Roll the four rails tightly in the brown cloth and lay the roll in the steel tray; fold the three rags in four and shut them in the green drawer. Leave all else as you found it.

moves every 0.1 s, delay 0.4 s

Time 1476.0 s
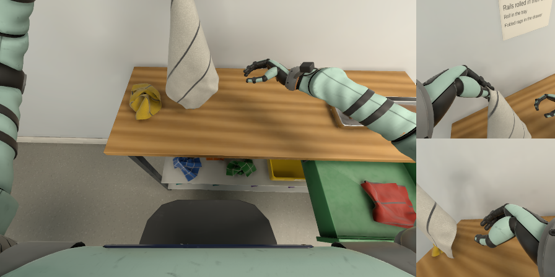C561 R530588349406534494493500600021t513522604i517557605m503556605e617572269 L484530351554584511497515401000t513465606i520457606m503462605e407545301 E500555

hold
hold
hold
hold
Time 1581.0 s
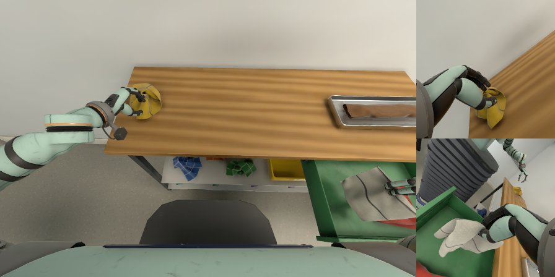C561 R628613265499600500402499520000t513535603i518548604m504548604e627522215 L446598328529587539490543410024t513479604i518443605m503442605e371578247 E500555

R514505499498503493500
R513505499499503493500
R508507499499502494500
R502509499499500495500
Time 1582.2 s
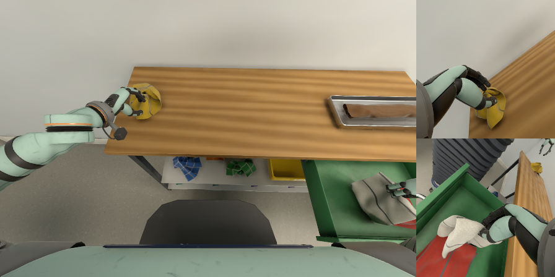C561 R637624265522597494406523525000t513535603i518548604m504548604e628523221 L446598328529587539490543410024t513479604i518443605m503442605e371578247 E500555

R485513500500497500500
R485513499500497500500
R485513499500497500500
R485513499500497501500
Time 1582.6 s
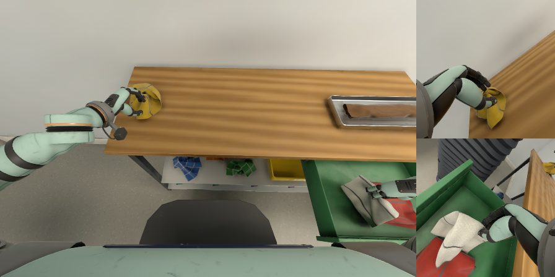C561 R628632265527596495406528518000t513535603i518548604m504548604e629524226 L446598328529587539490543410024t513479604i518443605m503442605e371578247 E500555

R486513499501497501500
R488512500501498502500
R488511500500498503500
R488512499500498503500
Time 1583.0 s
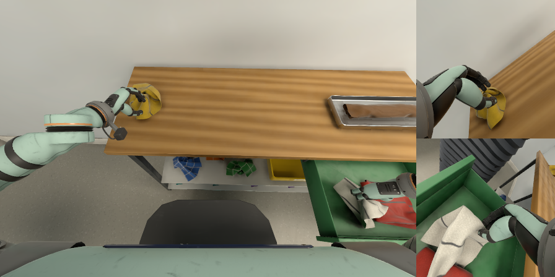C561 R622638266527596496405528514000t513535603i518548604m504548604e630526231 L446598328529587539490543410024t513479604i518443605m503442605e371578247 E500555

R488512499501498503500e501510511
R488511499501498503500e501512509
R489509499500498503500e501511508
R491508500500498504500
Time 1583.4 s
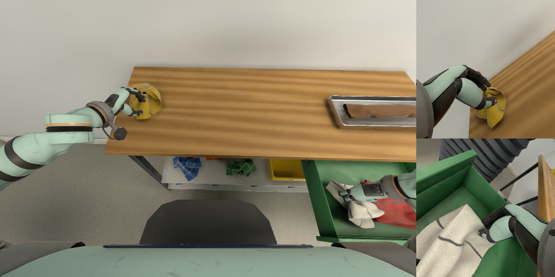C561 R617644266524597497404524511000t513535603i518548604m504548604e631529237 L446598328529587539490543410024t513479604i518443605m503442605e371578247 E500555

R491508500501499504500
R492507500501499503500
R494503499
hold
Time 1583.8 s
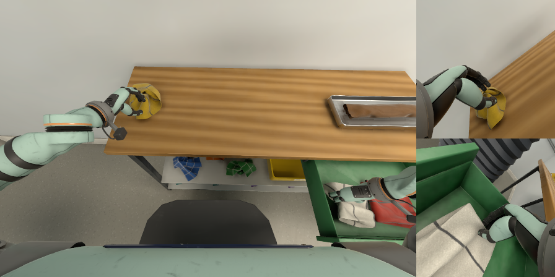C561 R611650266518598498402518507000t513536603i518548604m504548604e631535243 L446598328529587539490543410024t513479604i518443605m503442605e371578247 E500555

hold
hold
hold
hold
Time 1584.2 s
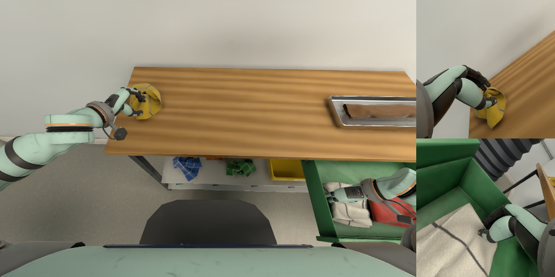C561 R609652266516599499401516507000t513536603i518548604m504548604e631537244 L446598328529587539490543410024t513479604i518443605m503442605e371578247 E500555

R499499500
hold
hold
R499498499
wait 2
R500501499500500505500
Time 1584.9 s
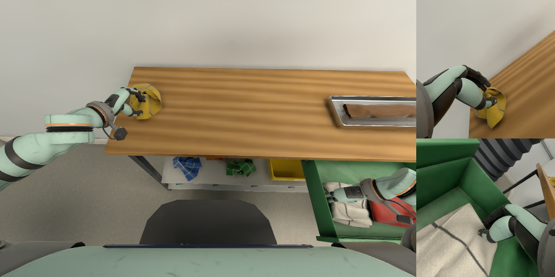C561 R609652266516599499401516507000t513536603i518548604m504548604e631537244 L446598328529587539490543410024t513479604i518443605m503442605e371578247 E500555

R500502499500500510500t501507497i499494498m500497499
R501501500501500509500t500495500i500503500m500504500
R501500500501500507500t500492502i500503501m500503501
R500499499501500507500t500485502i500510501m500509501
R499497499501500507500t500491502i500505501m500504501
R499493499500500506500t500491500i500508500m500507500
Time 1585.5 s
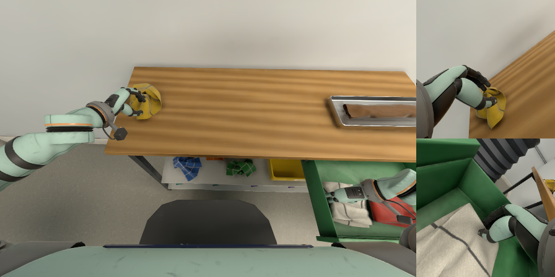C561 R608653266508600499401508507000t513536603i518548604m504548604e631539244 L446598328529587539490543410024t513479604i518443605m503442605e371578247 E500555

R500489500500500505500t500499500i500501500m500501500
R499487500501500504500t500494500i500505500m500506500
R499485499501500504500t500493500i500506500m500506500
R501482499500500503500t500494500
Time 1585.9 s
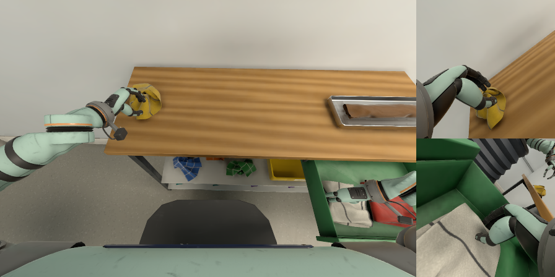C561 R608653266496600500400496507019t512523605i518556606m504555606e632541244 L446598328529587539490543410024t513479604i518443605m503442605e371578247 E500555

R503479500500500502500
R504477501500500502500
R504476501500500502500
R504476501500500502500
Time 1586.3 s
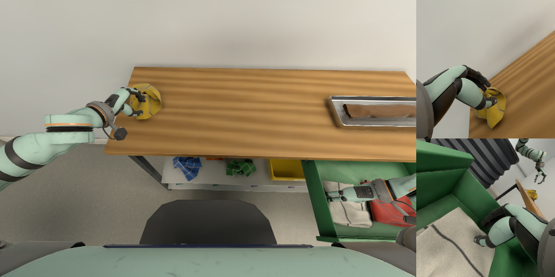C561 R608647266490599501401490507032t512517605i518562605m504562605e632538241 L446598328529587539490543410024t513479604i518443605m503442605e371578247 E500555

R504476501t500501500i500499500m500499500
R503475502500501502500
R502473504500503502500
R502473505500503502500i500498500m500499500
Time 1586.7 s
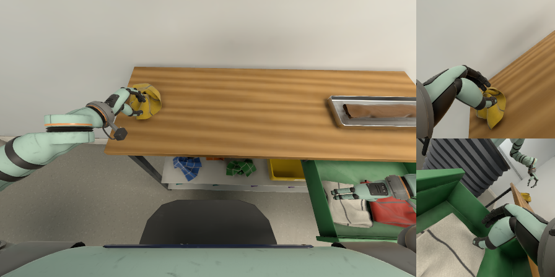C561 R610639267488599501401488507035t512515605i518564605m504563605e631533238 L446598328529587539490543410024t513479604i518443605m503442605e371578247 E500555

R501473505500503502500t500502500i500498500m500498500
R501473505500503502500t501505499i500497499
R502475505500503502500t500501500i500499500
R501484503
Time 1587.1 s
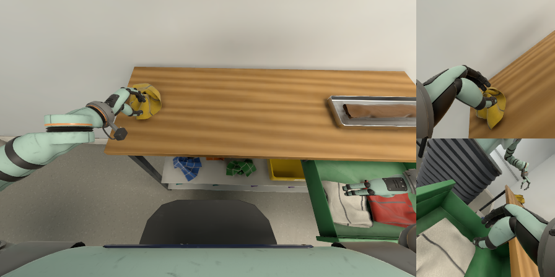C561 R611628268485599501401485509034t512516605i518563605m504562605e630526232 L446598328529587539490543410024t513479604i518443605m503442605e371578247 E500555

hold
hold
hold
R487492507500502502500 L494503502496502503500t500502500i500498500m500498500
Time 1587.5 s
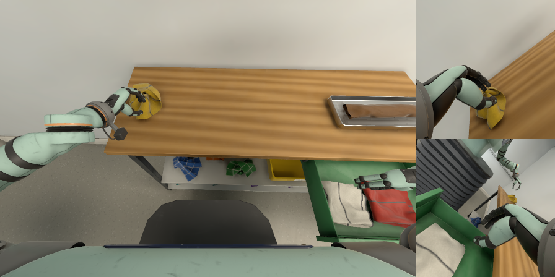C561 R612617271483599502402483513029t513519604i518560605m504561605e628521227 L446598328529587539490543410024t513479604i518443605m503442605e371578247 E500555

R475486515500504505500 L488508505491503507500t500503500i500496500m500496500
R471485518500505506500 L485509506489504508500t500504500
R471485519499506506500 L485509506489504508500i500497500m500497500
R472484518499505506500 L486509506489503508500t500503500i500497500m500497500
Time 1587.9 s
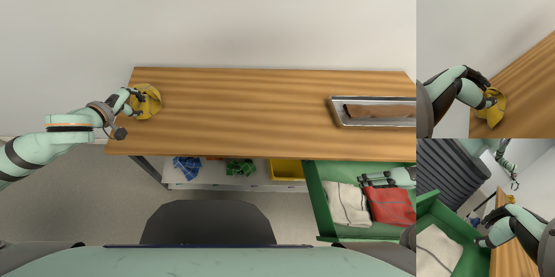C561 R612615271482598502402482514030t513518605i518561605m504561605e628520227 L446598328529587539490543410024t513479604i518443605m503442605e371578247 E500555

R472485518500505507500 L486509506489503508500t500503500i500497500m500497500
R471485518500505507500 L486508506489504508500t500504500i500496500m500497500
R470486518499505506500 L487508505489503507500
R467490521500506507500 L492509503493502504500
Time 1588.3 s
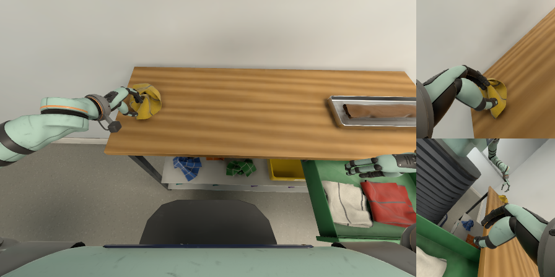C561 R600610279475597502405475521030t513518605i518561605m504561605e628520227 L441603331521595524481528406031t512483604i518439605m503438605e369568252 E500555

R463494524502507507500t500501500 L497510501m500499500
R460495524503508507500 L499511499
R460496524503508507500i500499500 L500510499
R460496525503508507500 L500510499
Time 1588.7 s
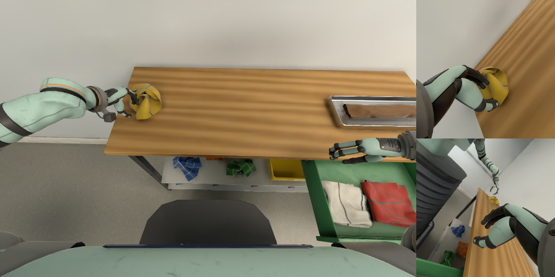C561 R585603289465594503411466529030t513518605i518561605m504561605e629522231 L434608333509599505473508404039t512486604i518435605m503435605e369562258 E500555

R460496525503508507500t500501500e499514528 L500510499
R460496525503508507500m500499500 L500511499
R461497525503508506500i500499500 L500510499
R462498522502508505500 L500507499
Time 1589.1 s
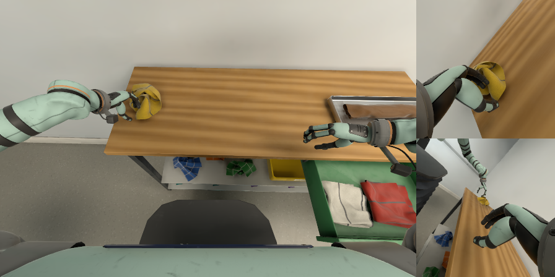C561 R570602299458590509417457537029t513518605i518561605m504561605e630526237 L434613333509599504473507404040t512487604i518434605m503434605e370564258 E500555

R464499521502507504500 L500505499
R465500521502507504500 L500505499
R464501521502507504500m500499500 L500505499
R464501520501507504500 L500504499
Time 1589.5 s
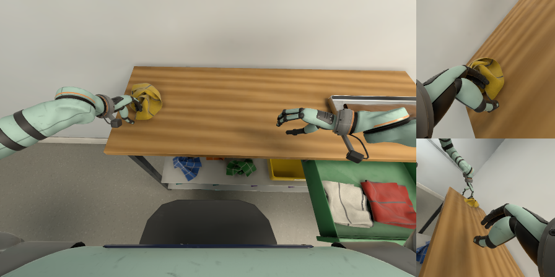C561 R553600311450585518427448544028t513519605i518560605m504560605e630533249 L434618333509599504473507404040t512487604i518434605m503434605e371568257 E500555

R465501520501507504500t500501500i500499500 L500504499
R467500521502508504500e475574506 L500504499
R469500521502508504500 L500503499
R480500513 L500502499
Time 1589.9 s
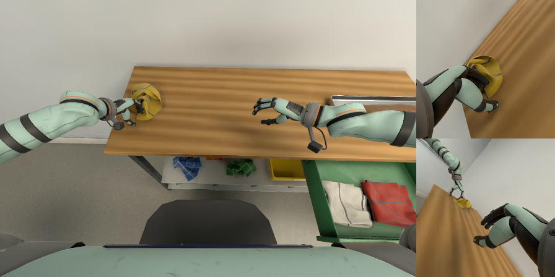C561 R534601322447581524436443551027t513519605i518559605m504559605e626557260 L434621333509599504473507404040t512487604i518434605m503434605e371570257 E500555

R493500504501503501500
Ri500501500 Lt501500501
hold
hold
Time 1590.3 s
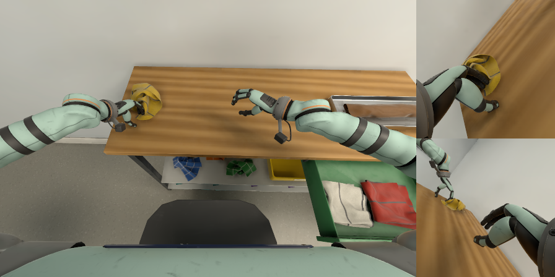C561 R521601330445578529444439556026t513520605i518558605m504559605e618578263 L434622333509599504473507404040t512487604i518434605m503434605e371571257 E500555

hold
R500499500
hold
R500499500
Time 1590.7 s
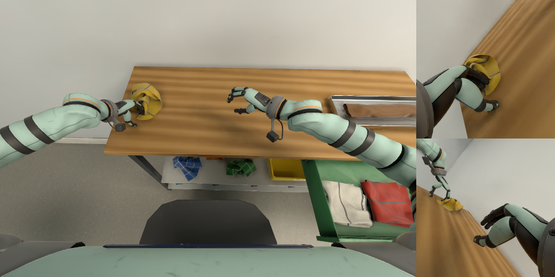C561 R519601331445577531446438557026t513520605i518559605m504559605e616582263 L434622334509600504473507404040t512487604i518434605m503434605e371571257 E500555

Lt501501500
Lm501500501
hold
L501502500501500500500t501500500
L501502501t501494499i500504500m500502499
L501502502501500499500t501488499i500507500m500503499
L501502503502500499500t501481497i499510499m500505499
L501502504t501484497
L501501504503499499500t501485496i500509498m500506499
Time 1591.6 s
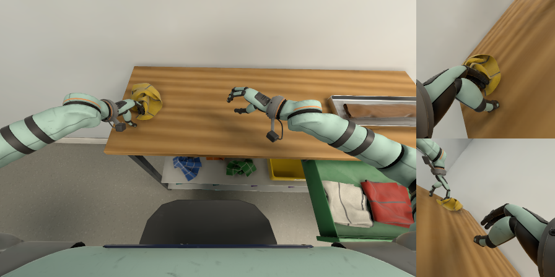C561 R519601331445577532446438557026t513520605i518559605m504559605e616582263 L434622334509600505473507404040t512488604i518434605m504435606e372571257 E500555

L501500503503499499500t501493499m500505500
L501500502503500499500t500493499i500507499m500504500
L501499501503500499500t499508504i500498502m499500502
L501499501503500499500t499506503i500498502m499501502
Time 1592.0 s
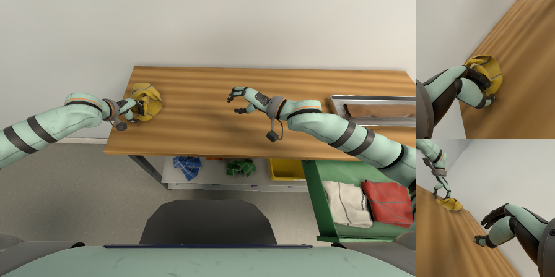C561 R519601331445577531446438557026t513520605i518559605m504559605e616582262 L434623335510599506473509404016t513472602i517444604m504441604e372572257 E500555

L501499501504500499500t499504503i500500502m499501502
L501500501505500499500i500503501m500503501
L500501501504500499500t499500501i500505500m500504500
Lt500498501i500506500m500505500
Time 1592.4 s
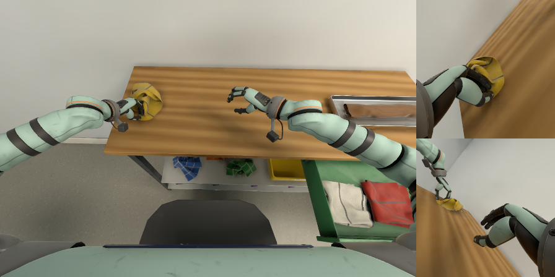C561 R519601331445577532446438557026t513520605i518559605m504559605e616582262 L435623337511599511473514405008t514468602i518448604m504446604e372574257 E500555

L500499500501500500500i500506500m500505500
L501494499t499499501i500506500m500505500
L502490498t499497500i500507499m500505500
L502487497t500496500i500507498m500505500
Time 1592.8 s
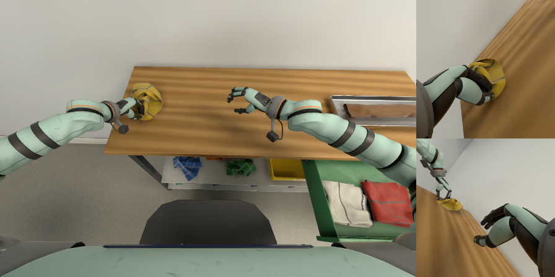C561 R519601331445577532446438557026t513520605i518559605m504559605e616582263 L435622338512598517473519406004t513467604i518452606m503450605e373576255 E500555

L502486497t500495500m500505500
L502487497t500494500m500505500
L501490498t500493499i500502499m500503500
Lt501490496i499507497m500503498
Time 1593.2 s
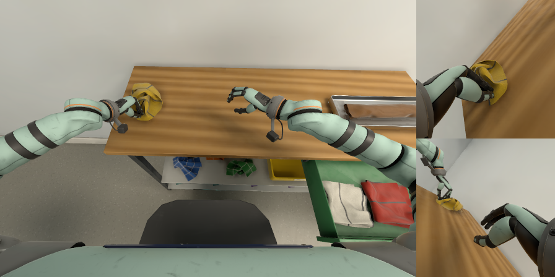C561 R519601331445577531446438557026t513520605i518559605m504559605e616582262 L436620337512598517473520406000t512466605i518457606m503455605e372575254 E500555

L500498499t501498499i499501500m500499499
hold
Lt502491497i499506498m501502499
Lt501492497i499506498m501502499
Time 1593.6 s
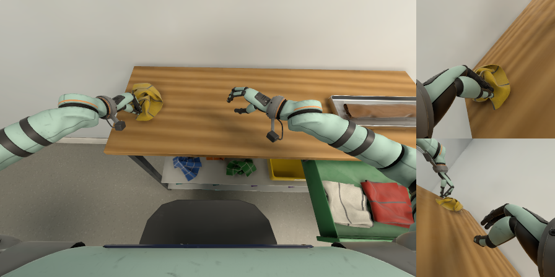C561 R519601331445577532446438557026t513520605i518559605m504559605e616582262 L436615336512598517473520406000t512465606i518458606m503459606e371572255 E500555

Lt501497499i500503499m500501500
Li500502499
hold
Lt501497499
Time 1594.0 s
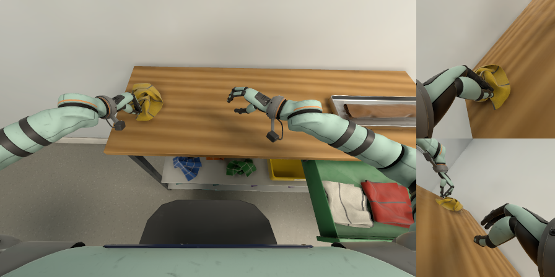C561 R519601331445577532446438557026t513520605i518559605m504559605e616582262 L436615336512598517473520406000t512464605i518457606m503459605e371572255 E500555

Lt501498499i500499500
Li500499500
Lt501497499
Lt501496499i501500500
Li501500500
Li500499500
Lt500497499
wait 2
Lt501496499
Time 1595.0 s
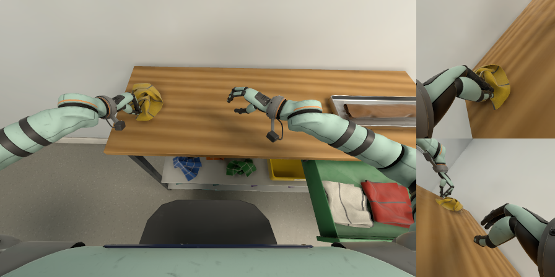C561 R519601331445577531446438557026t513520605i518559605m504559605e616582262 L436615336512598517473520406000t512466605i518459605m503459605e371572255 E500555

hold
hold
hold
hold
hold
hold
Lt501497499
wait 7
Lt500496499
hold
L499499500498500501500t500498499i501498501m500499500
L498501502496499502500t500500499i501496501m500498500
L499501504495498503500t500504499i501492501m500494500
L499501504494498503500t500509500i501490501
L499501503494498503500t501505500i500491501m500495500
L499501503494498503500t501508500i500490499m500491500
L499503502496499503500t501510500i499491498m500488500
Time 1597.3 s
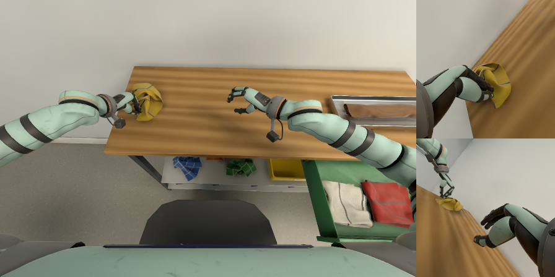C561 R519601331445577532446438557026t513520605i518559605m504559605e616582262 L436616337510599512474514404000t511466604i519457606m503457605e372571258 E500555

L500504500498500501500i500490498
L500505500
L500506500t500501500i500496500
L500506499
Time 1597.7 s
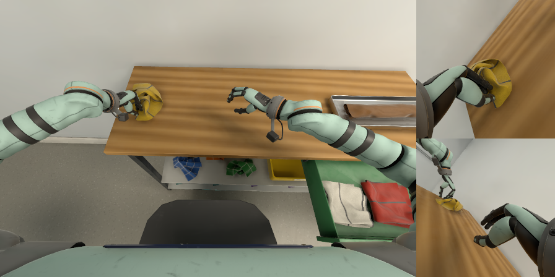C561 R519601331445577532446438557026t513520605i518559605m504559605e616582262 L435618339505600504476506403012t512474604i518450607m503449605e373570261 E500555

L500506499
L500506500m501499500
L500506500i499499500
L500505499
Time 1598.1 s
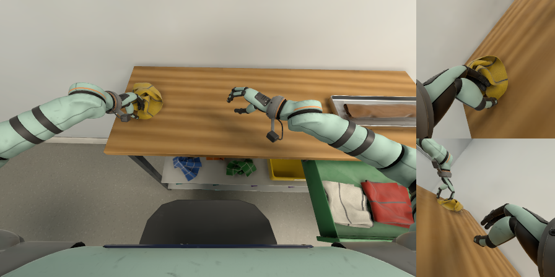C561 R519601331445577532446438557026t513520605i518559605m504559605e616582262 L435621339505600503476505403027t512481604i518441605m503441605e374572262 E500555

L500505499m500498501
Lm500498501
Lt500501501
hold
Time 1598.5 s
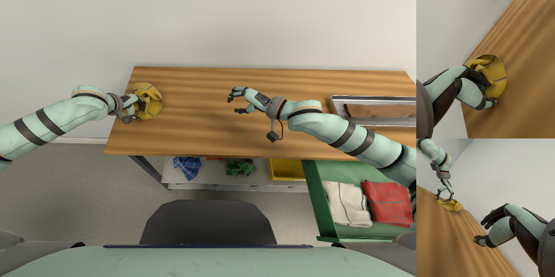C561 R519601331445577532446438557026t513520605i518559605m504559605e616582263 L435622340505600504476505403026t512480604i518441605m504442604e375573262 E500555

L500505499501500500500t501497500i500502500m500499501
L500505499502500500500t501488498i500507499m500503500
L500505499502500499500t502480494i500513497m500506499
L499505500502500499500t502478493i500513496m500507498
Lt502482494i500510497m500506499
L500502498501499500500t501491497m500505500
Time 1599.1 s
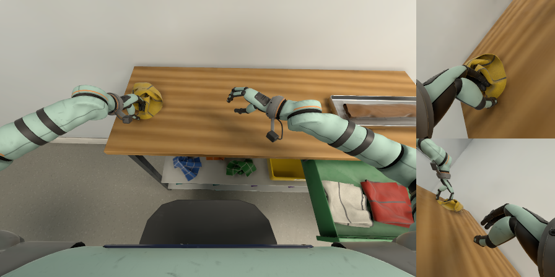C561 R519601332445577532446438557026t513520605i518559605m504559605e616582263 L435622340505600504476505403026t512480604i517441605m503442604e375573263 E500555

L499502497501499500500
L499502497501500499500t501491497i499507498m500504500
Lt501490496m500505500
L500502499500500500500i500508497
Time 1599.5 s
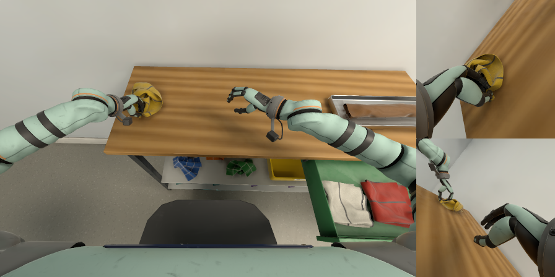C561 R519601331445577531446438557026t513520605i518559605m504559605e616582262 L435623340506600507476508403001t514464601i518452603m504448602e375574261 E500555

Lt501489496i500509497m500505499
hold
L499500498500500500500i499509497
L499498498501500500500t501488495i499510496m500505499
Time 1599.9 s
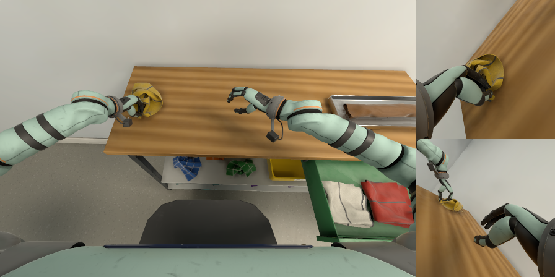C561 R519601331445577532446438557026t513520605i518559605m504559605e616582262 L435623339506599509476510403000t514464601i517452603m503450603e374575260 E500555

L500495498
L501493498501500499500i500511496
L501492498502500499500
L501491497t502487494m501505498
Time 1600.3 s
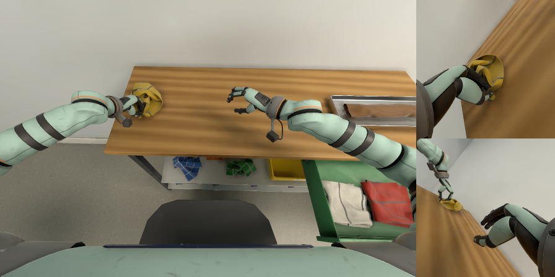C561 R519601331445577531446438557026t513520605i518559605m504559605e616582262 L435623339506599510476511403000t514464602i517452604m503451603e374575260 E500555

L501491497502500500500i500511496
L500492498
L500494499501500499500
Lt501486494m500505498
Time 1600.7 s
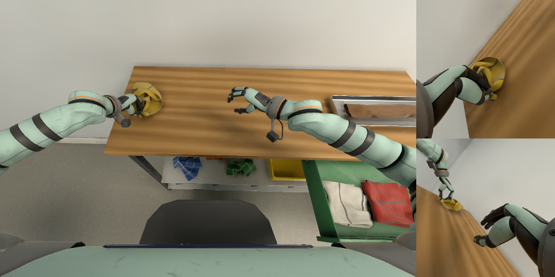C561 R519601331445577532446438557026t513520605i518559605m504559605e616582262 L435620339507599512476513404000t514464602i517453604m503452604e374574259 E500555

hold
Li499511495
Lm500506498
L502492499i499512495
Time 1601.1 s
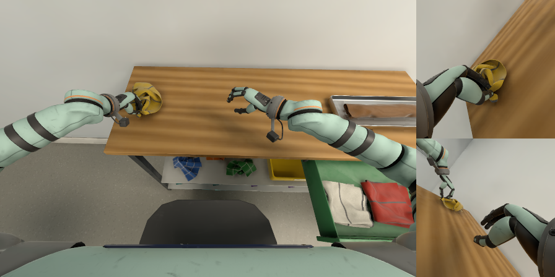C561 R519601331445577531446438557026t513520605i518559605m504559605e616582262 L435618338508599513477515404000t514464602i518453604m504452604e373573258 E500555

L504483499501501499500t501485494
L506478500501502498500
L506476500501502497500t501485493
L506476500t501485493i499513495
L506476500500501498500
L506476500500502497500m501506497
